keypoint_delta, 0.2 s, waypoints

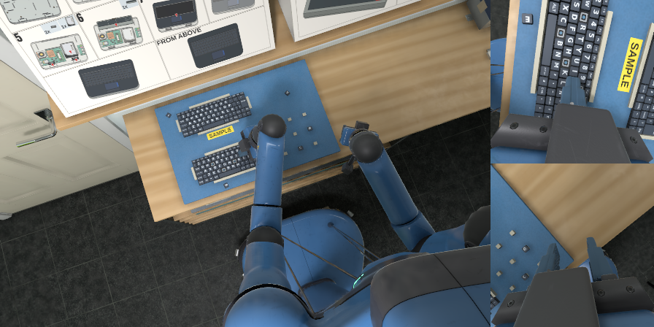R 308 1228 313, 8 90 42, 98 0 -21, 45. L -30 1308 267, -37 92 -12, -33 -1 94, 0. Base. Camera 1342, -2 98 17, 100 2 0

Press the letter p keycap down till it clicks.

R500501502500499500500499502 L500490500492500525508500475 B500500500
